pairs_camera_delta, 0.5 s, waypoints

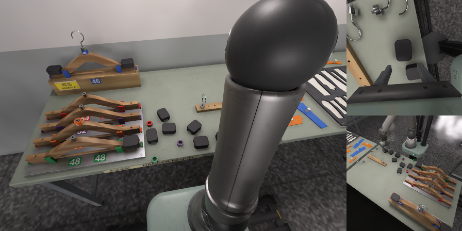R 262 50 676, 0 62 79, -5 79 -62, 68. Base. Camera 626, 0 -62 -79

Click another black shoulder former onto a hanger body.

position x=+39 y=+4 z=+0 rotation rx=+0.0 ry=+0.5 rz=+0.5
